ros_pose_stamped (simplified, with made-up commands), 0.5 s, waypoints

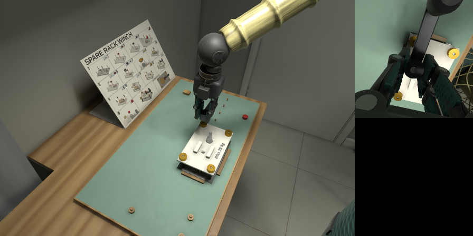R 648 -69 156, 1 0 -100, -96 -28 -1, 25. Camera 308 439 701, 49 -54 -69, -73 -69 2
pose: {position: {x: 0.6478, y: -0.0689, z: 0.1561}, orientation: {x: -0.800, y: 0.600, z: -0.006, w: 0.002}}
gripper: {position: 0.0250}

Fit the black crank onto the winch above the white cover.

pose: {position: {x: 0.5993, y: -0.0466, z: 0.1476}, orientation: {x: -0.800, y: 0.599, z: -0.003, w: 0.000}}
gripper: {position: 0.0150}
